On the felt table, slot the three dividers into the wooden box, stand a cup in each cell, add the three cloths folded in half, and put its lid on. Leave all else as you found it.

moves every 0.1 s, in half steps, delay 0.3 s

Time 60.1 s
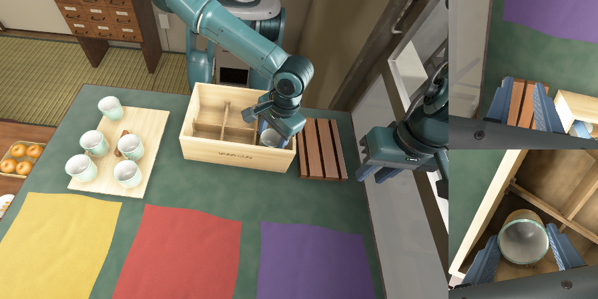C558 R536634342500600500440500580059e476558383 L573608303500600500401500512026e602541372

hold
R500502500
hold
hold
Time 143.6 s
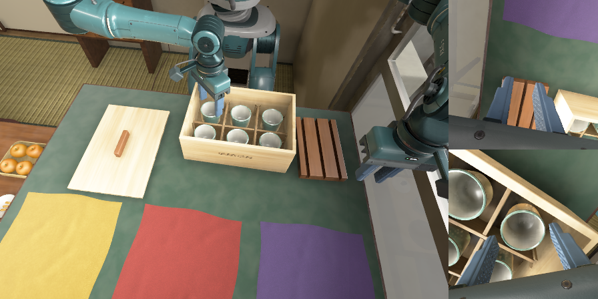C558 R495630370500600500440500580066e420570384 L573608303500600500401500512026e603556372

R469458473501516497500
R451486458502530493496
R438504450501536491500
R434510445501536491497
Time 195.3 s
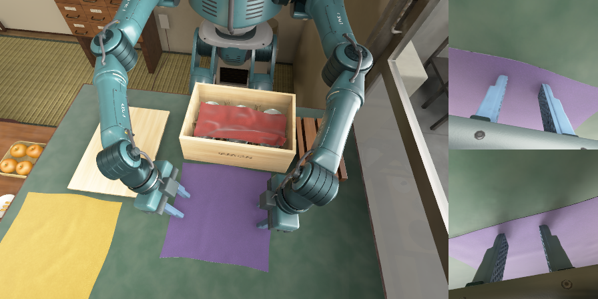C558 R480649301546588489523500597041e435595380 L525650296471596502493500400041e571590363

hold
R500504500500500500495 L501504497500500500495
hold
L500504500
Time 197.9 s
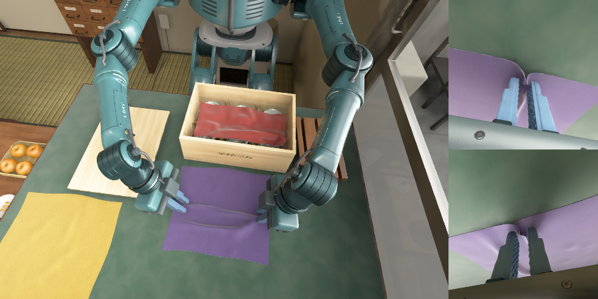C558 R480649301546588489522501598013e435595380 L525650296471596502494500400013e571590363

R500504500503500501493 L500504500500500500493
hold
L500504500500500500495
hold
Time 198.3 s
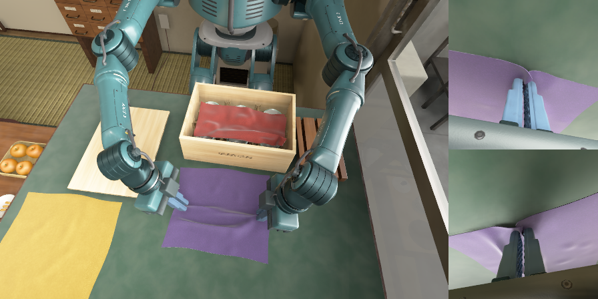C558 R480649301546588490522500598005e436595380 L525650296471596502493500400003e571590363

hold
hold
hold
L501504502502500499500
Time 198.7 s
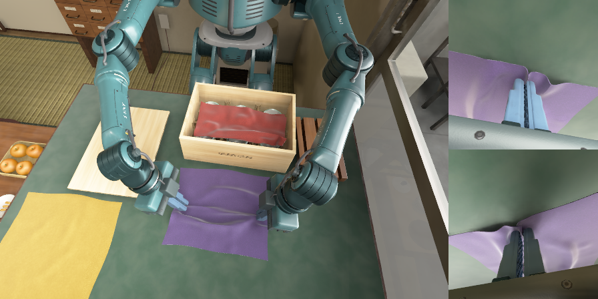C558 R480649301546588490522500598004e436595379 L525650296471596501493499400002e572590363

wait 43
R500500500 L500500500
R500496500 L500496500
R500492500 L500490500
R500488500 L502488499
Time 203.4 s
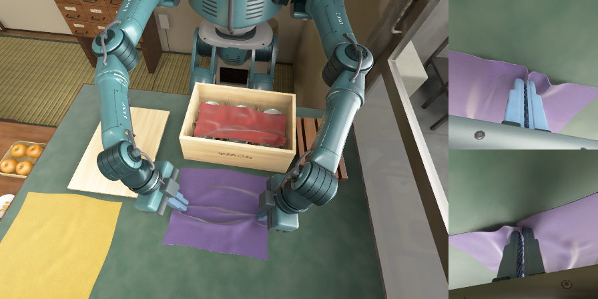C558 R480649301546588490522500598004e436595379 L525650296471596502493500400002e571590363

R500486500 L502486499
R500484500 L500486500
R500480500500500500495 L500480500
R500476500 L501476502
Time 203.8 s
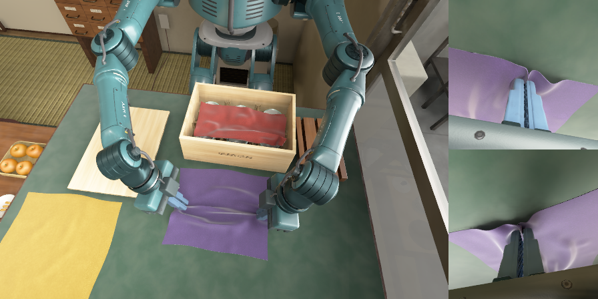C558 R480648301546588490522500598003e436594379 L525649296471596502493500400002e571589363

R500472500 L501472502
R500472500 L500472500
R500472500 L500472500
R500472500 L500474500
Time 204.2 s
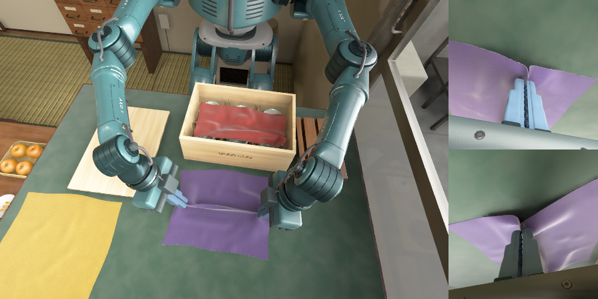C558 R480644301546588490522500598002e435592379 L525645296471596502493500400002e572587363

R500472500 L500472500
R501472502 L501470502
R499468504499498504500 L499468504500502500500
R501466508500498506500 L500468506500504500500
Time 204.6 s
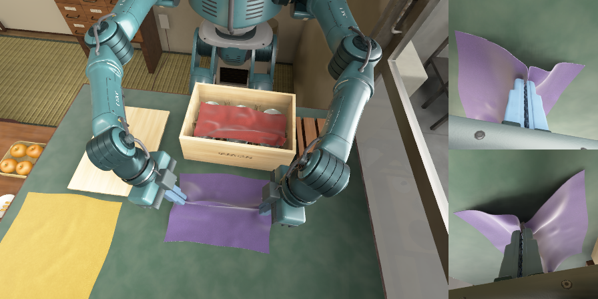C558 R480638301546588490522500598002e434590379 L525640296471596502493500400002e573585363

R501466508501496508500 L500464506501504502500
R499466509503496508500 L500464506501504502500
R501466510503496508500 L501464508500504500500
R501464510503496508500 L501464508500504500500
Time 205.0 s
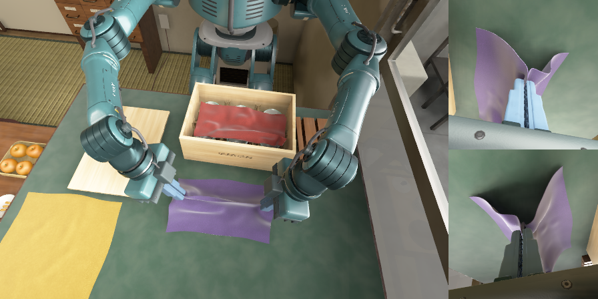C558 R480631302544589490521500598002e433586379 L525632297471596503492500400002e574581363

R501464510501494508500 L500464506501504502500
R501464508501496508500 L500464506501506502500
R500466511502496506500 L501464508
R500464511502496506500 L500466513500504500500
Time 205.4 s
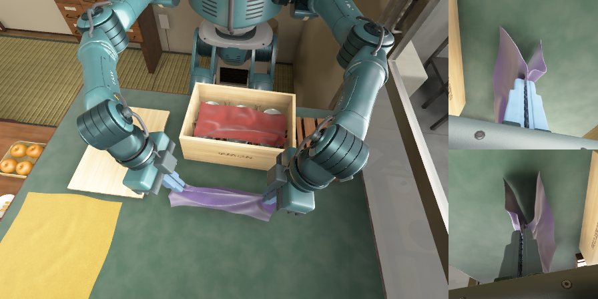C558 R480624304539592493518500598002e434581379 L525624298470595503489500401002e575578363

R501466515 L500466513499502498500
R501466515 L501466515501500496500
R500468517501500502500 L500468517500500494500
R500468517 L500468517
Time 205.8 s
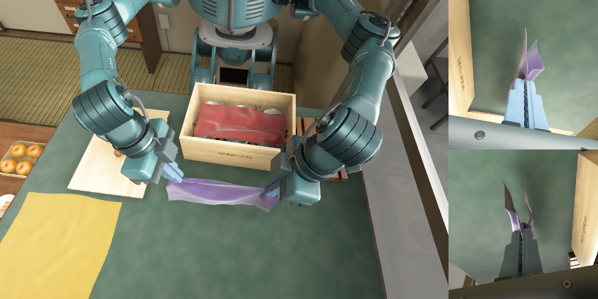C558 R480616306535594495515500599002e435577379 L525617300470595504486500401002e576574364

R502468516 L502468516501500496500
R500468517501500502500 L502468518500500494500
R500468519 L500468519
R500466519 L502468518498500494500
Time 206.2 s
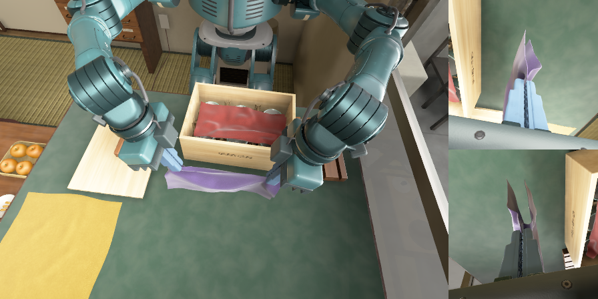C558 R481609309533594495515500599002e433573380 L525610303473596504486500401002e578571364

R500468517 L500466517
R500468517501500502500 L500468517500500494500
R502468518 L502468516
R502468518 L500468519500500494500
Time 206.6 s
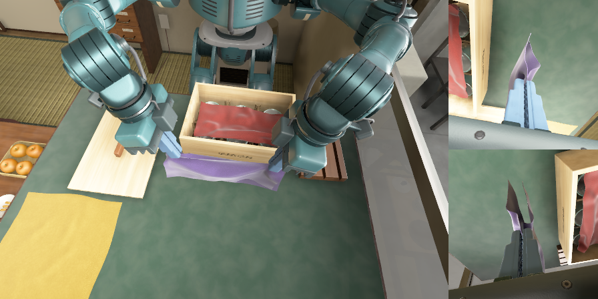C558 R481602313532595495515500599002e430570381 L525603307476597503486500401002e580567365

R500468517 L500470519
R499470515501500502500 L500470517501500496500
R500478513 L502478512501500496500
R501486510 L501484508
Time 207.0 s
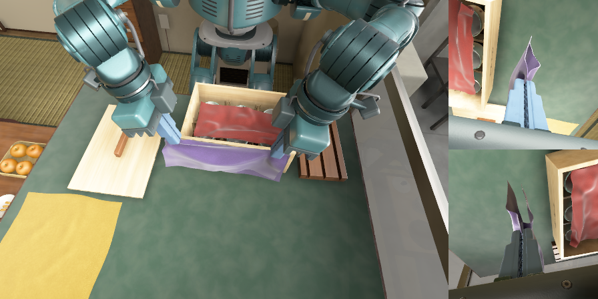C558 R481596317531595495515500599002e429567382 L526596310480598503486500401002e581563366

R499492504 L499492504
hold
hold
hold
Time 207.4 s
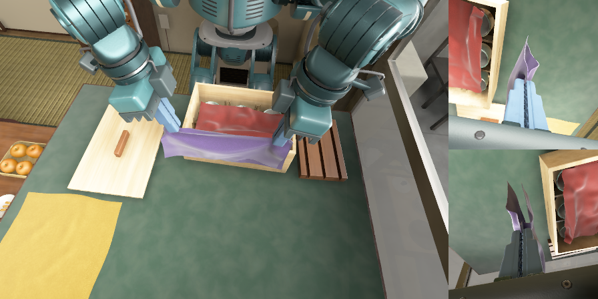C558 R481591319531595495515500599002e428565383 L526591313483598503486500401002e581560367

hold
hold
hold
hold
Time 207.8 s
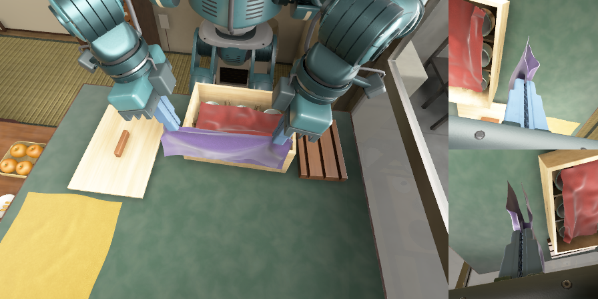C558 R481590320531595496515500599002e428564383 L526591313483598503486501401002e580560367

hold
R501500502
R502500506 L502500506
R505500513 L505500513499500498500
R508498523502500499500 L509498525501500497500e522492507
R509498533 L511498532503500497500
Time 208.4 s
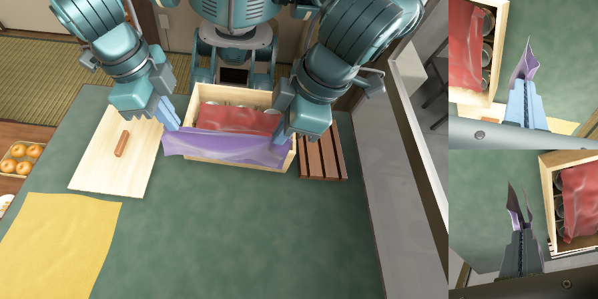C558 R481590320531595496515500599002e428564383 L526591313483598503486501401002e580560367

R511496538504500499500 L513498538503500497500
R512496540504500501500 L512498540503502497500
R512498540504500501500 L512498540503502497500
R514498540 L512498540503500497500
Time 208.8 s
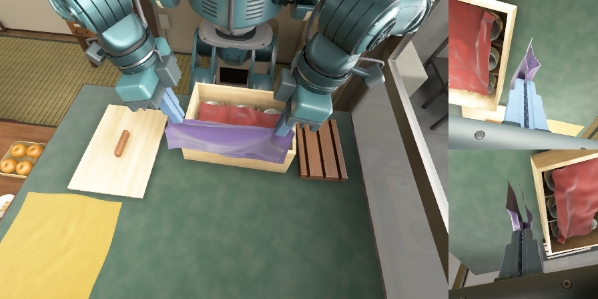C558 R483590325531595496515499599002e425565384 L527591319485599504486502401002e585559368

R514498540504500499500 L512496540503500497500
R512498540 L515496541502500495500
R512498540504500499500 L514498540504500494500
R512498540504500501500 L512498540e524486515
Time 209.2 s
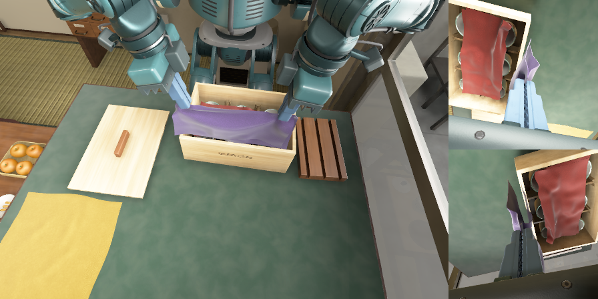C558 R485589334531595498515497599002e421566385 L530590327487599505486504401002e591559370

R514498540504498501500 L512498540503500497500e526478519
R515496541504498499500 L513498542503500497500e526484519
R512498540504500499500 L512498540505500496500
R510500539 L512500540505500496500
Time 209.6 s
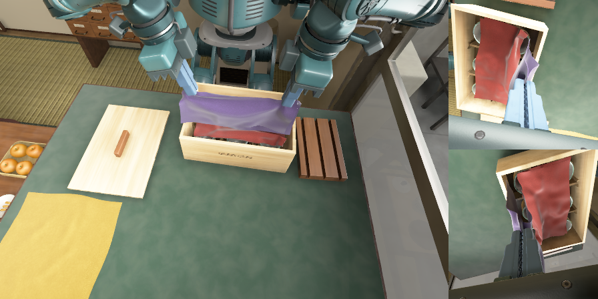C558 R488589342531595501515494599002e418566387 L533589336490599507486506401002e596558373

R509500537504500501500 L509500537505500496500
R508500535506500500500 L508500535505500496500
R508500533508500497500e493496505 L508500533506500498500
R506500534506500498500 L506500534506502498500
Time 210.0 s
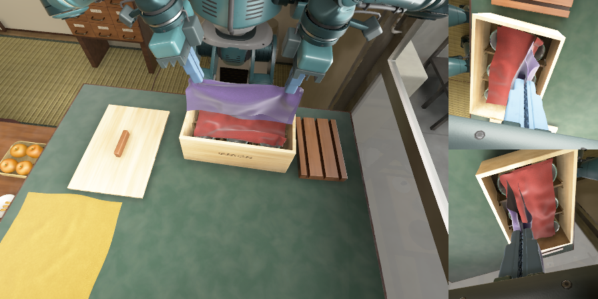C558 R490588350532595503515492599002e416566388 L535589343492599510486509401002e601556376

R506500534506500500500 L504502535506502498500
R505502532506500500500 L503502533506500498500
R505502532506500500500 L505502532508500497500
R506502534506500498500 L505502532508500497500
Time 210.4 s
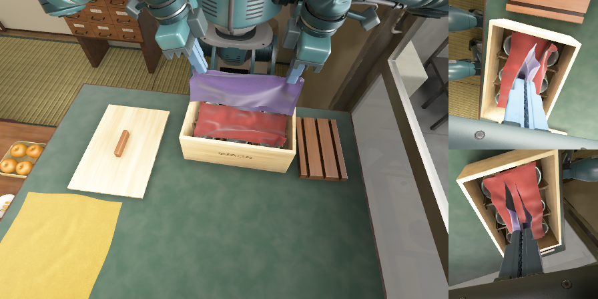C558 R492588358533594507515488598002e414566389 L537589352495599514485513402002e604556377

R506502534506500498500 L506502534505500496500
R505504532506500500500 L505504532505500496500
R504508528506498500500 L504508528506500498500
R504514522506498500500 L504512522506500500500
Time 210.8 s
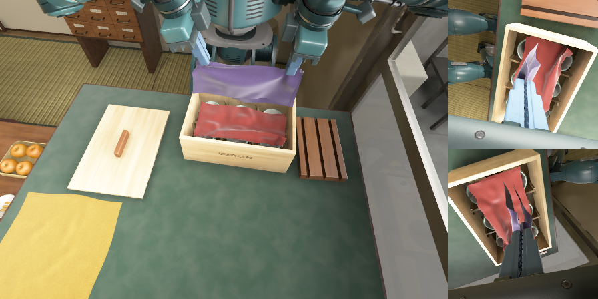C558 R493589365533594511515483597002e412566390 L538590359496598518486517403002e606556378

R503516516506500498500 L502516516506500500500
R501518510 L502518512
R500520506504500499500 L501520508504500499500
R500520506 L501520504
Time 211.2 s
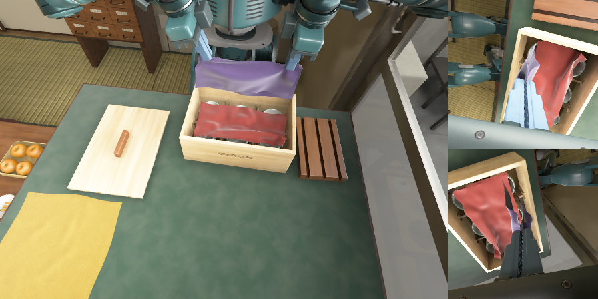C558 R494591371533593515514479597002e411568390 L538591364497598522486521403002e608557379

R501520504503500501500 L501520504502500499500e503502501
R501520504503500501500 L501520504502500499500
R501520504504500499500 L499520504504500499500
R499520504 L499520504
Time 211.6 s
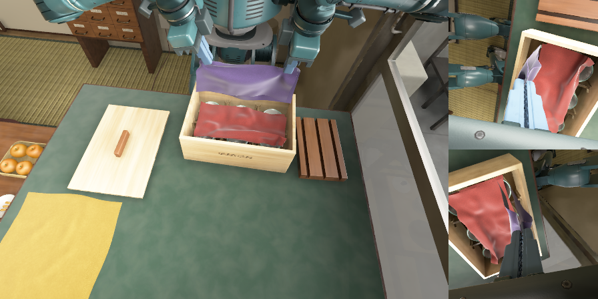C558 R494595372534592517514477596002e410570391 L539596366498597524486523404002e608559379

R499518504502500499500 L499518504
R501514504 L501514504503500501500
R500510500
R500504500
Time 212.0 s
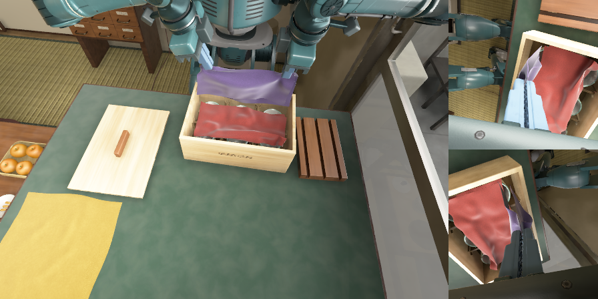C558 R494599373534592519514475596002e409573391 L539600367499597526486525404002e609560379

L500500500
hold
hold
R499504504502500499500 L501504504
R501508508504500501500 L501510508502500499500
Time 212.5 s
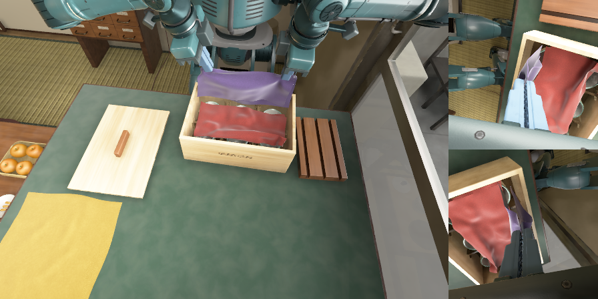C558 R494601373534592519514475596002e409574391 L539601367498596527486526404002e609561379

R501514510506500500500 L501514510504500499500
R501516510506500500500 L501516510506500498500
R500518500504500499500 L500516500506500500500
R499518490502500499500 L499518490
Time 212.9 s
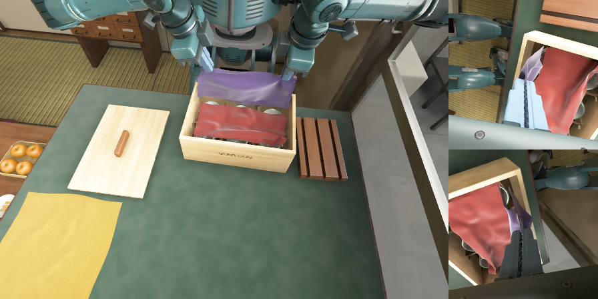C558 R494601374534592520514473595002e409574391 L539602368499596527486527405002e610562379

R496518482502500499500 L498518482
R496518482502500499500 L498518482502500499500
R497518480 L497518480
R497518480 L497518480
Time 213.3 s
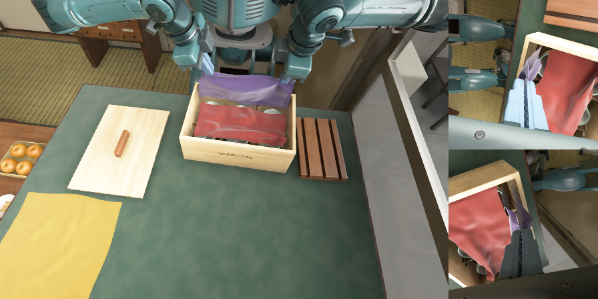C558 R494605374535591523514470594002e409577391 L539606368499595531486530406002e610564378

R496518478 L496518478
R496518476 L496518478
R496518476 L496518476
R496520478 L498518475
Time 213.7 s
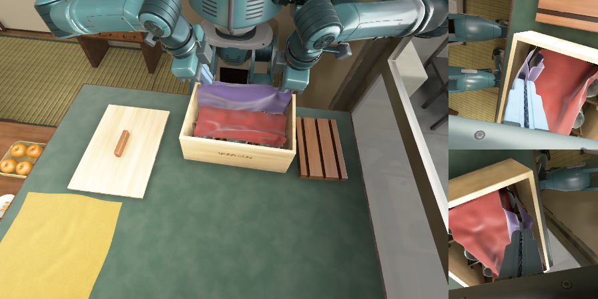C558 R494609370535590524514469594002e409579390 L538610364499595532487531406002e608566377

R496520478 L498520475
R498520475 L496520478
R496518478 L496520478
R496520478 L496518478e489502493
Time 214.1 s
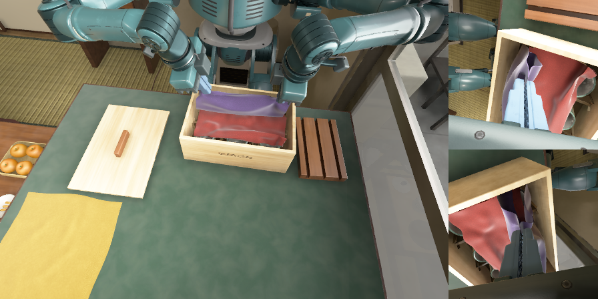C558 R493613365535590524514470594002e410581389 L538613359499595531487531406002e606567375

R496518478 L496518478e490498495
R497518480 L497518480e489504493
R497518480 L499518479
R497520480 L497518480
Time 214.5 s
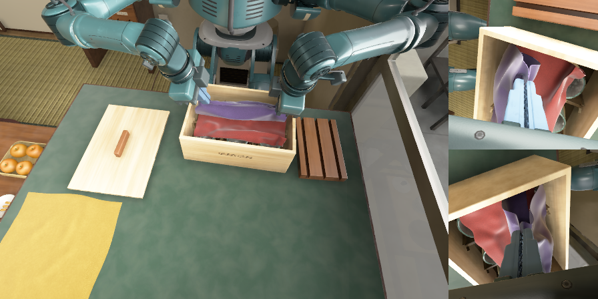C558 R492617361535590524514470594002e411583389 L537618354499595532486531406002e604569373

R497520480 L497520480
R495520480 L497520480
R496518482 L498518482
R499516485 L497516486
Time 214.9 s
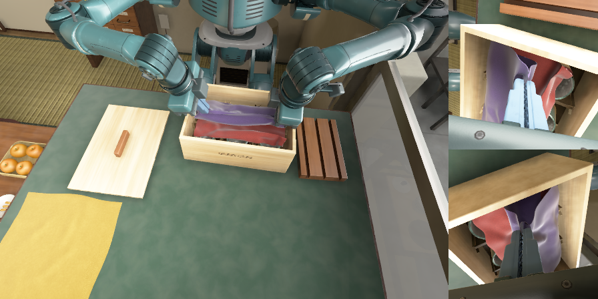C558 R492621356535590524514470594002e413585388 L536622350499595531487531406002e602570372

R499514485 L497514486
R497512486 L499514485
R497512486 L500514487
R498514488502500499500 L498514488
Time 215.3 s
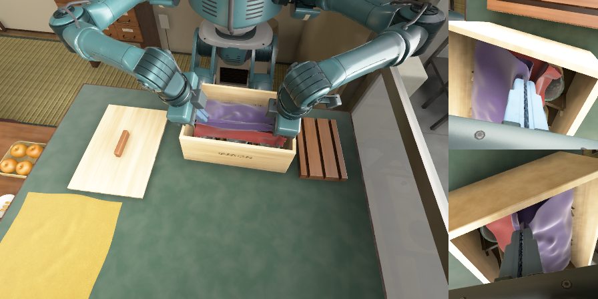C558 R491625353535590524514470594002e414586387 L536626346499595531486531406002e599572371

R499514490 L499514490
R499514492 L499512490
R500512494 L499512492
R498510494 L500510494
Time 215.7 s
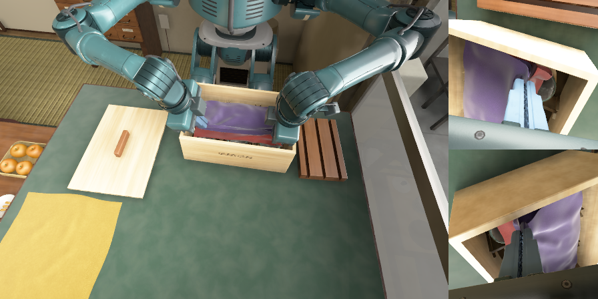C558 R491628350535590524514469594002e415588386 L536628343499595531487531406002e598574370

R498510494 L501510496
R499510496 L499508496
L499506498
hold
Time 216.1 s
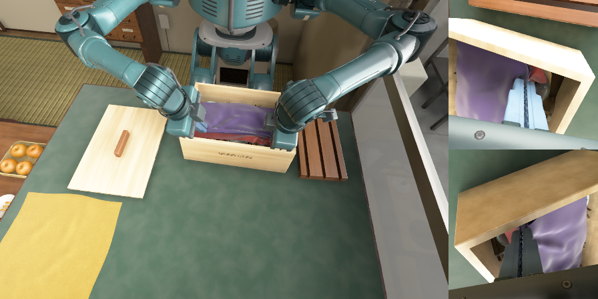C558 R490630348536590525514469594002e416589386 L535631342499595531486531406002e597575369

R500500500
hold
R500500500501500502515 L500500500500500500515
hold
hold
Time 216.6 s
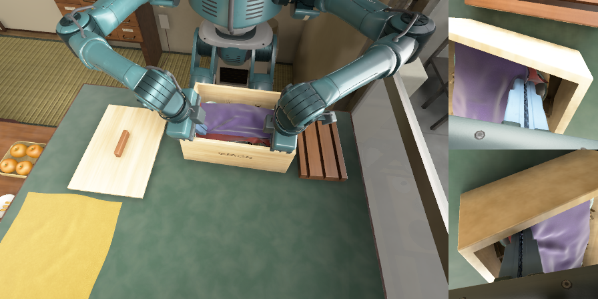C558 R490632348536590525514469594002e416589386 L535632341499595531487531406002e596575369

hold
hold
hold
R500496500497500499500 L500496500
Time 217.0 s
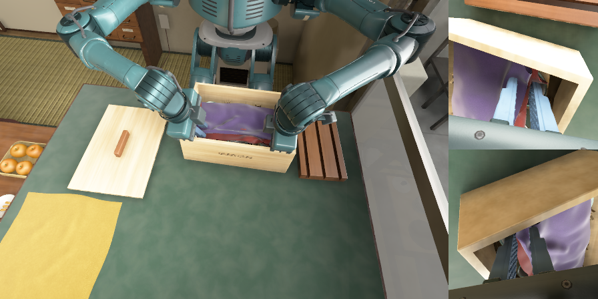C558 R490632348535590525514469594017e417589386 L535632341499595531487531406017e596576369

R499490498 L499490498498500501500
R499486498498500501500 L499486498
R501484497498500501500 L499484498497500499500
R501484497496500501500 L501484497497500499500
R499484498 L499484498496500501500
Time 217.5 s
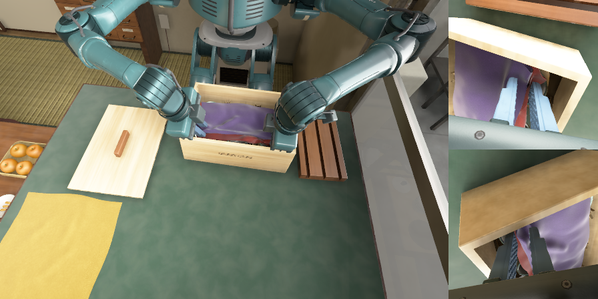C558 R490630347535591524514470594017e416589386 L535631341499595531486530406017e597575369

R497484499496500501500 L501484497496500501500
R497482497496500499503 L501484497496500501503
R496478495494500500500 L502478495494500502500
R495472493491500499500 L504472492493500505500
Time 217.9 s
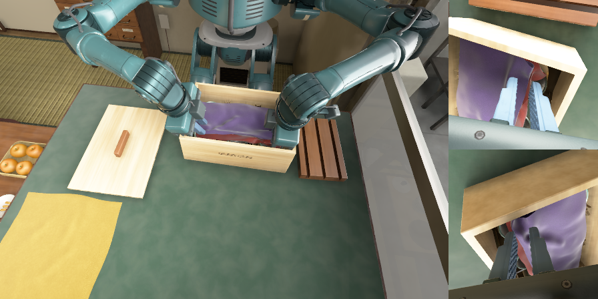C558 R490627347534591522514472595017e416587386 L535628341499596528486528405017e597573369

R493468492491500499500e491476503 L505468490491500505500
R490466491489500500504 L505466490491500505504
R487468488489500500500 L509468484489500504500
R482472485489500500506 L514472480489498506506
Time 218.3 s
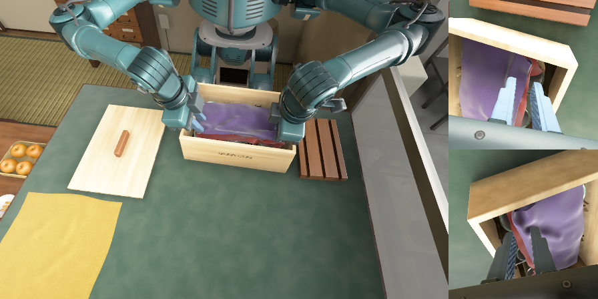C558 R489622346535592517514477596020e415585386 L536623339497597524486523404020e598571370

R473476478487500500500 L520476472488498508500
R465478472485500501505 L525478463488500508505e519488512
R461480469485500501500 L528480458486500509500
R461482469485500501504 L526482459486500509504
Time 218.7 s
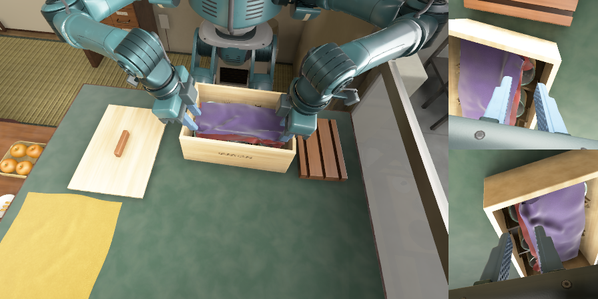C558 R486616343535593510514485598030e413580388 L538616336492598517486515402030e601569372

R467484471488500502500 L523484464488500508500
R473486478490500501500 L519486470491500505500
R479490484494502500500 L515490478493500505500
R486494490496502499500 L510494486
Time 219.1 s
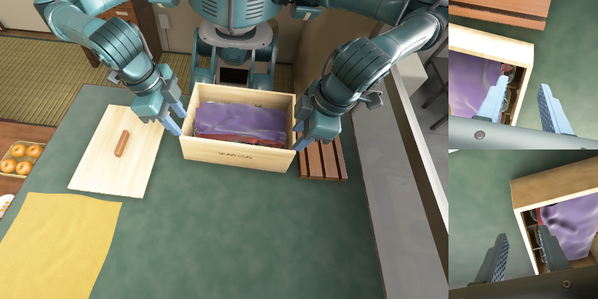C558 R478611336534594500514495599039e409578390 L543612327486599507485505401039e606568375

R494496496 L504496494498500501500
hold
L500500500
hold
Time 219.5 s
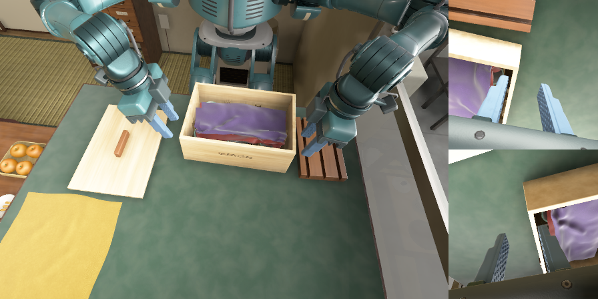C558 R474610333534594495515500599039e408577391 L546610323483598503485501401039e607568376

R499500498500500500504
R493502492499504498500
R484504484497508497507
R469508473496518495500
R458510460497526492509
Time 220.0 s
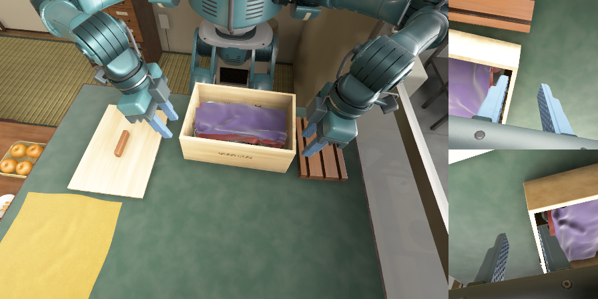C558 R474609333534594495515500599043e408577391 L546610323483599503485500401039e607568376

R446512449497530491500
R443512446494532489509
R442512444493534487500
R442514444493534487509
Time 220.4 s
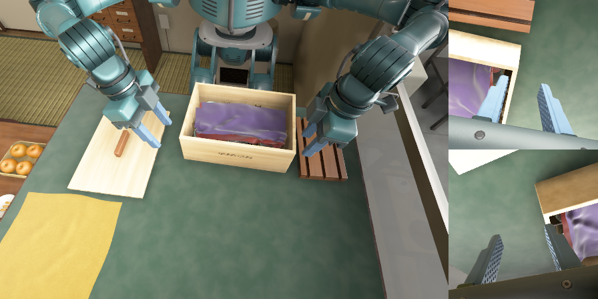C558 R469611328537592489527501596058e405578393 L546610323483599503485500401039e607568376

R440516445494534489500
R441516447494534489506
R440518451492534490500
R442522457493534492504
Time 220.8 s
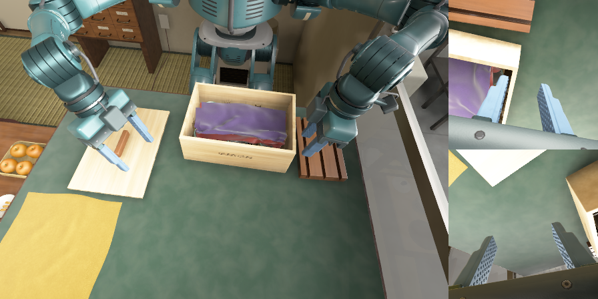C558 R456614316540588476549501587076e402581395 L546610323483599503485500401039e607568376

R446524460492534494500
R447528464492532496503
R448532467492530496500
R446532468490532497504
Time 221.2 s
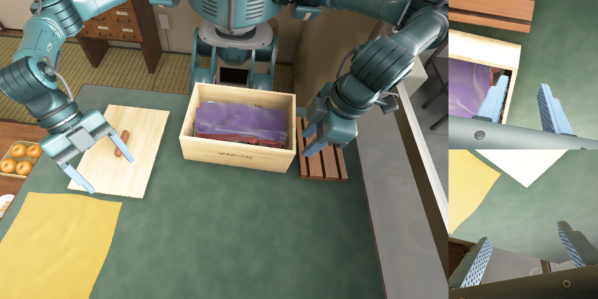C558 R444617305539584463569500572086e401584397 L546610323483599503485500401039e607568376

R447534470490532497500
R447532470490532497503
R447534470492532496500
R445532471492532496504
